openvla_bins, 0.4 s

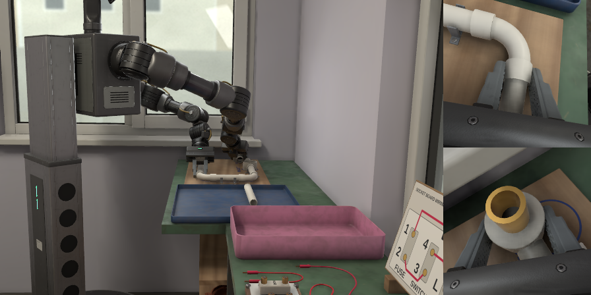R 81 46 2159, 23 51 83, 95 7 -31, 58. L -83 104 1819, 2 79 -61, -100 -1 -4, 29. Base. Camera 437, 2 -99 -17

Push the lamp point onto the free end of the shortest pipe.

146 127 134 128 128 128 111 128 128 128 128 128 128 0 128 128 128
